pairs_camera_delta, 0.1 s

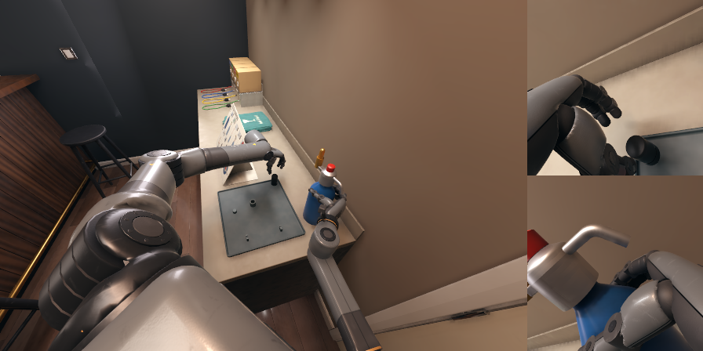R 236 60 676, -21 -52 83, 98 -16 15, 80, tips 28 -7 124, 27 85 125, 6 94 125, -17 93 121. L 57 -34 867, 0 72 69, -75 46 -48, 52, tips 17 -12 124, 27 -81 125, 6 -81 125, -13 -40 66. Base. Head 36 44. Camera 691, 0 -72 -70

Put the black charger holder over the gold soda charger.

R: position x=+2 y=+11 z=+12 rotation rx=-1.3 ry=-0.2 rz=+0.4 grip=-15 thumb thumb_x=-8 thumb_y=+41 thumb_z=+1 index index_x=-2 index_y=-27 index_z=-4 middle middle_x=+0 middle_y=-15 middle_z=-1 ring ring_x=+1 ring_y=-7 ring_z=+1 | L: position x=+0 y=+1 z=+4 rotation rx=-0.2 ry=-0.1 rz=+0.0 grip=+1 thumb thumb_x=+0 thumb_y=+0 thumb_z=+0 index index_x=+0 index_y=+0 index_z=+0 middle middle_x=+0 middle_y=+0 middle_z=+0 ring ring_x=+0 ring_y=+0 ring_z=+0 | head pan=-0.1 tilt=+0.0
